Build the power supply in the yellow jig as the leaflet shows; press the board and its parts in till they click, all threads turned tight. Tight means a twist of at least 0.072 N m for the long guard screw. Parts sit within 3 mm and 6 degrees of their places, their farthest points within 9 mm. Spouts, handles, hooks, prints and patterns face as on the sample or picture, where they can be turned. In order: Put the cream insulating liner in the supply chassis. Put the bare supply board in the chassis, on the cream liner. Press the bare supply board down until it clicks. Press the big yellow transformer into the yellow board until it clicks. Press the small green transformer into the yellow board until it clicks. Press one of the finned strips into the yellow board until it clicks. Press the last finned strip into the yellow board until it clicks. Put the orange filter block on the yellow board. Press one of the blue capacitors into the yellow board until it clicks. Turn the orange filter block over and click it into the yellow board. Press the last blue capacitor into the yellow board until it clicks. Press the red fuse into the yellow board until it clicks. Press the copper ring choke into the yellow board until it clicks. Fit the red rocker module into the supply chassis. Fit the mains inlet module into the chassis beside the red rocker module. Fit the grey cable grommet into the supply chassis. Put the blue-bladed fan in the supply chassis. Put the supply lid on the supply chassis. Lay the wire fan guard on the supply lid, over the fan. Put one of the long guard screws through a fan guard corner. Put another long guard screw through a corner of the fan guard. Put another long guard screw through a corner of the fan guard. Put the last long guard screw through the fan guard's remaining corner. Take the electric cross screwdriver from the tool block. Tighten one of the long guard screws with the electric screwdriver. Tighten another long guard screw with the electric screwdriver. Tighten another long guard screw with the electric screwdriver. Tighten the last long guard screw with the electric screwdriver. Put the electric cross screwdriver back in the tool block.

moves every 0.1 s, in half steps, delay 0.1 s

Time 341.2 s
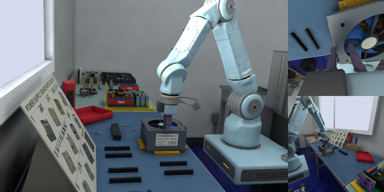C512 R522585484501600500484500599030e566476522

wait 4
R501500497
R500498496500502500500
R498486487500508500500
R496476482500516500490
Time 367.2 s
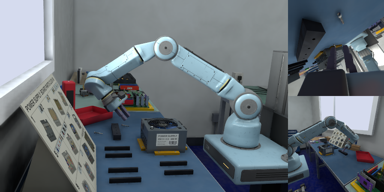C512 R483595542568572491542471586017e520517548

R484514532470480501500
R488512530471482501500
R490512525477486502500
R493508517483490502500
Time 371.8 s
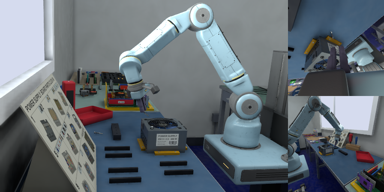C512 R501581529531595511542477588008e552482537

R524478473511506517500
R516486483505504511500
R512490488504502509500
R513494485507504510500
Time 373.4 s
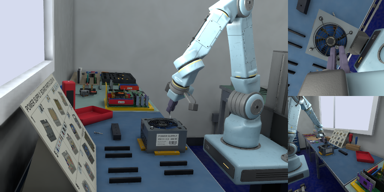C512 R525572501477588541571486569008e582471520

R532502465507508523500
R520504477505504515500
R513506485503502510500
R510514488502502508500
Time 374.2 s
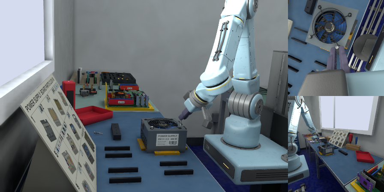C512 R534575491460577550577498564008e581473510

hold
hold
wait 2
R500506500
R499512498502500499500
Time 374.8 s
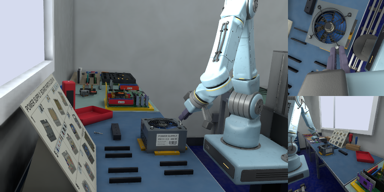C512 R534575491460577551577498563008e581473510

R499514498
R500512500
R501508502
R501508502502500499500
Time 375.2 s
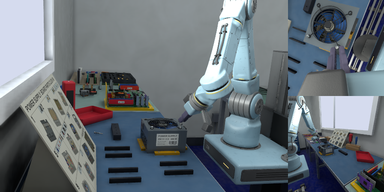C512 R534577491460576551577498563007e580474508

hold
hold
R501498502
R501490502
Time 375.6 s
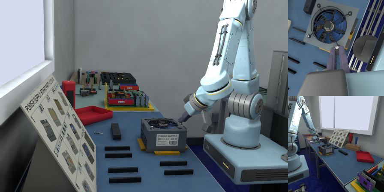C512 R534577491460575552577497563007e579474508

R498488501
hold
hold
hold
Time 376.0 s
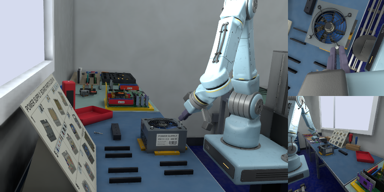C512 R534575491461576552577497563008e580473509

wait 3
R500504500502500499500
R500506500504500500500
R500508500
R500508500
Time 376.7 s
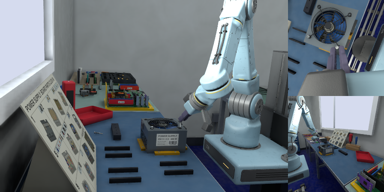C512 R534576491461575553577496563008e580474508

R500508500
R500508500
hold
hold
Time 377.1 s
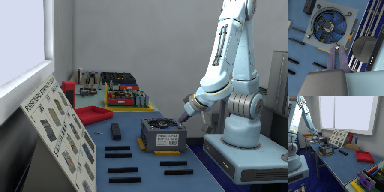C512 R534577491460575554577496563008e579474507

R500498500
R500490500
R501488502
hold
hold
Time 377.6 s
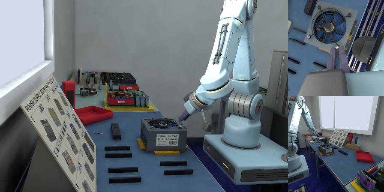C512 R534575491461575553577496563008e580474508

hold
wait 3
R500506500
R500510500
R498512501
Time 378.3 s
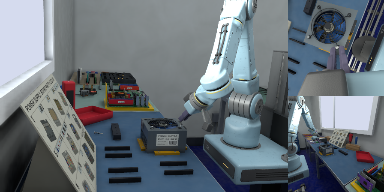C512 R534576491461575553577496563008e580474508

R500510500
R500506500
hold
hold
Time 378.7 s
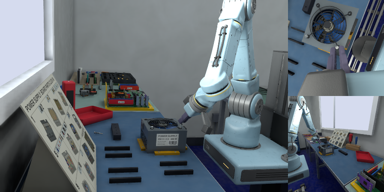C512 R534578491461575553577496563008e579474507

R500510500
R502518499
R501520497
R502518499
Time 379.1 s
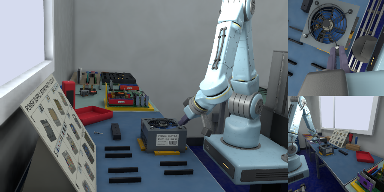C512 R534580491461575553577496563008e577475506

R500514500
R500510500
hold
hold
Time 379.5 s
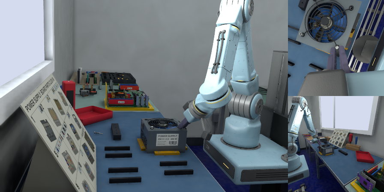C512 R534583491461575553577496563008e576477504

hold
R500500500502500499506
hold
hold
hold
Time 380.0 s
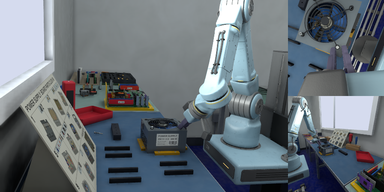C512 R534583491461575554577495563014e575477503

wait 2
R499500498
R496496497
R498476496497500499500
R501460497496500495503
R495470507490498485500
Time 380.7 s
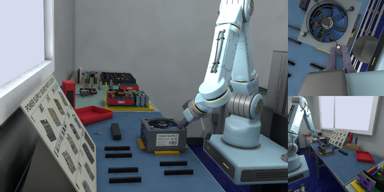C512 R534581490461575553577495563014e577476505

R484488517486498476500
R479498526482498473500
R479502526479498470500
R478504524479496470500
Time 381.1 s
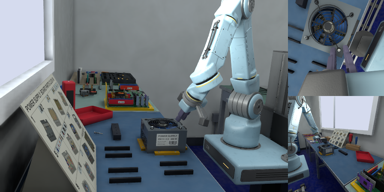C512 R531577493473585545575490565017e579473513

R476502525478496468500
R477502527478496468500
R476502527476496469500
R477502527476496469500
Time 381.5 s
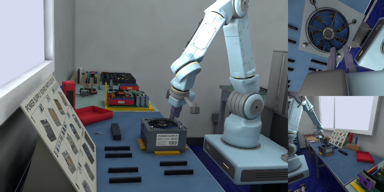C512 R527578499492595529571485569017e576472521

R479500526476496469500
R477500527476496469500e458512538
R477500527476496469500
R478500528474496470500
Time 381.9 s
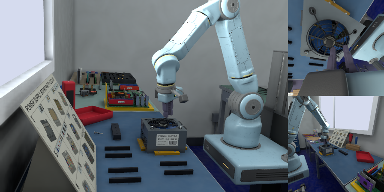C512 R522578504514598511566483573017e569474528

R479498526474494470500
R477498527474494470500
R476498525475496472500
R477498527474498470500
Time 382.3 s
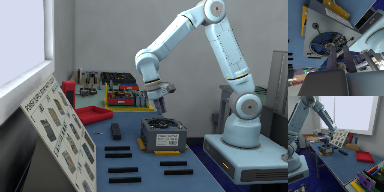C512 R517577510535593493559484579017e559478537

R476498529473496471500
R477500527473496473500
R479500526476498474500
R483502519481498478500
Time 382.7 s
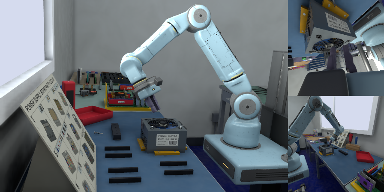C512 R512577516554581476555489583017e548486546

R487504515484498485500
R491504509488498490500
R493504508491500491500
R490508512489500487500
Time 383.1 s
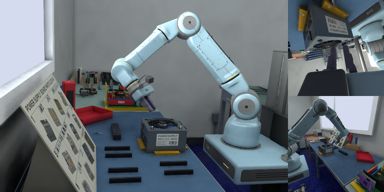C512 R509577519564570467552493585017e541492552

R486512518486500485500
R484520517483498484500
R487524515484498485500
R492524511488500488500
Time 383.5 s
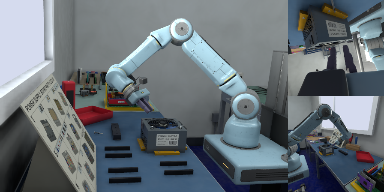C512 R507580523570559461551496586017e534500557

R495522507492500493500
R494538505494500492500e474540519
R493556508494500492500
R493562508495500494500
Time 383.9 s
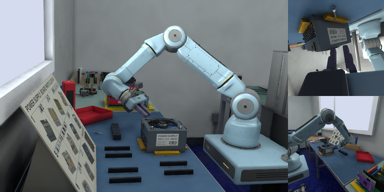C512 R505584524574552457551499586017e529508562

R499552503
R500532500
hold
hold
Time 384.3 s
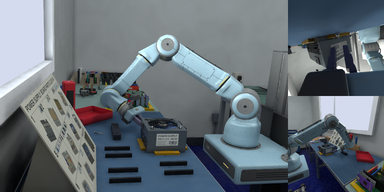C512 R504597525576548455551500586017e524516564

hold
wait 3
R501504502500496500500
R503510505500492500500
R502522504
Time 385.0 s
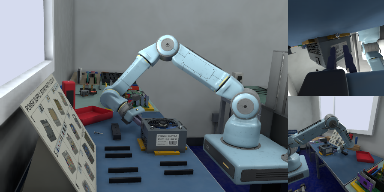C512 R505597526576548456550500587017e523517563

R501530502
R500528500
R500520500
R501510502
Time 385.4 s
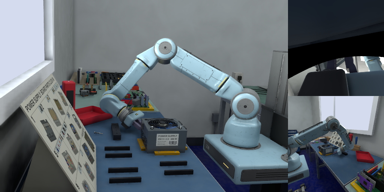C512 R505602526577548458548500588017e521520563

R503502505
hold
hold
R500500500500500500491
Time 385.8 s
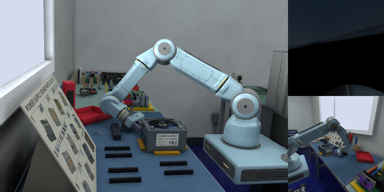C512 R505603527577548458548500588017e521521564

hold
hold
R500500500500500500497
hold
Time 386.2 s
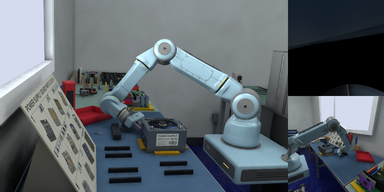C512 R505603527577548458548500588008e521521564

hold
hold
hold
R500474500496500502500
R502448499495498504500
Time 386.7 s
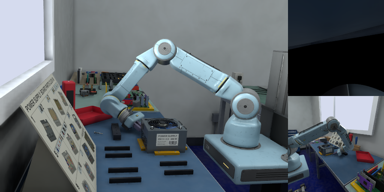C512 R505603527577548458548500588008e521521564

R504438498495498507500
R504446498493496508500
R504456500494496505500
R504468498494498505500
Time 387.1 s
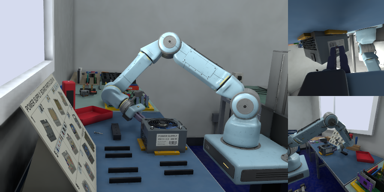C512 R506592527576550457546506589008e526512564

R504464498491496509500
R508456498486494513500
R512458497481492520500
R513466496476488525500e536468520
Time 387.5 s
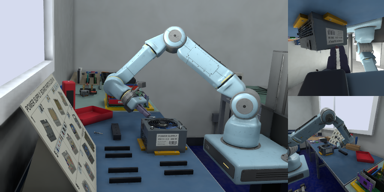C512 R507584526573552456543515589008e531506565

R513478496477486527500
R513488496477488527500
R515492495477486527500
R514494497477486527500
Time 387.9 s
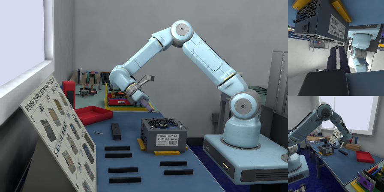C512 R510578525567558453529537588008e539500568

R513494496478486528500
R513492496478486528500
R513492496480484527500
R513494496481484529500
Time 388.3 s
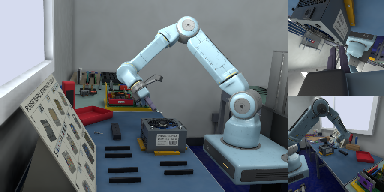C512 R513577524559564450510556582008e545495571

R513494496481484529500
R514494497483484528500
R514494497483484528500
R513494496484484530500
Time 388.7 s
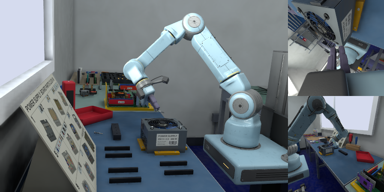C512 R516576523550569447487566574008e551492574

R513494496484484530500
R513496496484482530500
R513496496485482529500e527492520
R513496496485482529500
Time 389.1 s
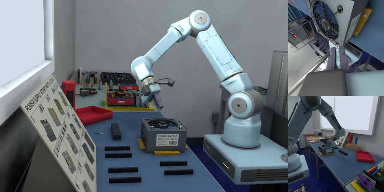C512 R519574522541573445462569562008e558488576

R514494497485482529500
R513494496486482531500
R513496496488482530500
R513496496488482530500
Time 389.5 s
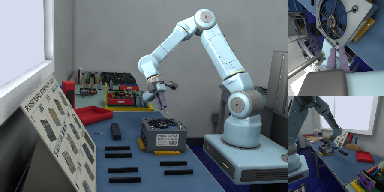C512 R522573521531575442439563548008e565486580

R513496496489482532500
R514494497491482531500
R514496497491480531500
R512496497491480531500
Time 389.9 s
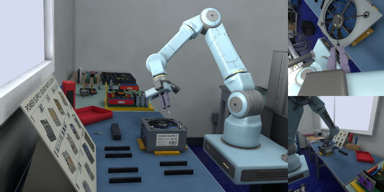C512 R525572520521577440420549534008e571485583

R513496496491482531500
R513498496492482530500
R514498497493480532500
R513498496493482532500
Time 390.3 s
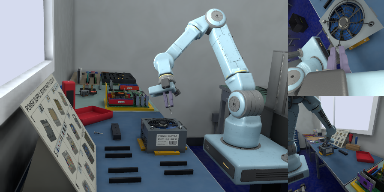C512 R528572519512577438406530519008e577485587

R513498496494484529500
R512500497495484527500
R508504498498488519500
R504506498499492512500
